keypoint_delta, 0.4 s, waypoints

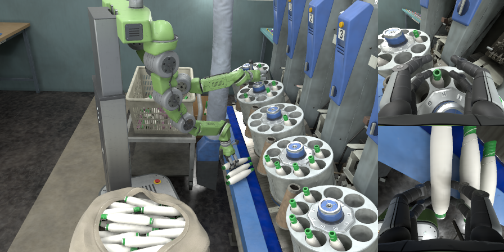R 277 1095 1443, 24 97 -4, 56 -17 -81, 33, tips 19 -24 146, 18 25 146, -18 22 145, -18 -24 146. L 451 639 1730, 65 20 73, 76 -27 -60, 36, tips 18 26 147, 18 -26 146, -18 -26 147, -18 26 147. Base. Camera 1566, 2 50 87, 100 -3 0

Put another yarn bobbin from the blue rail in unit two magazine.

R486428495502497503488506527t500516494i500476491m500479492r500523492 L452440493517511478492522502t500509500i500491500m500491500r500509500 B500500500
